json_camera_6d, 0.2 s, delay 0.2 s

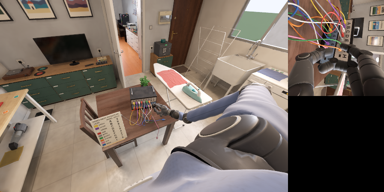R 107 118 1085, -71 -19 68, -19 -87 -45, 0, tips 0 -20 168, 15 21 178, -15 -25 119. Base. Camera 1738, 0 -72 -69
{"arm": {"position": [0.107, 0.118, 1.085], "rotation": [-0.679, 0.444, -0.584, -0.188, -0.875, -0.447], "gripper": 0.000, "thumb": [0.000, -0.020, 0.168], "index": [0.015, 0.021, 0.178], "middle": [-0.015, -0.025, 0.119]}, "base": [0.000, 0.000, 0.000]}

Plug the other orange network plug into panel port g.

{"arm": {"position": [0.089, 0.122, 1.105], "rotation": [-0.682, -0.314, -0.661, 0.332, -0.938, 0.103], "gripper": 0.000, "thumb": [0.000, -0.020, 0.168], "index": [0.015, 0.021, 0.178], "middle": [-0.015, -0.025, 0.119]}, "base": [0.000, 0.000, 0.000]}
